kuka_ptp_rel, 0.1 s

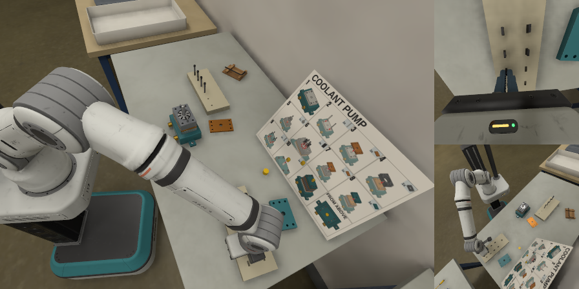R joints 24 46 79 0 54 53, 645 -262 36, 1 0 -100, 97 22 1, 3. Torso joints 485. Base. Camera 526 -362 693, 9 56 -83, 100 -8 5

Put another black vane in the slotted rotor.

PTP_REL {A1 0.00, A2 -0.32, A3 -0.09, A4 0.00, A5 0.39, A6 0.00}
GRIP(0.0)
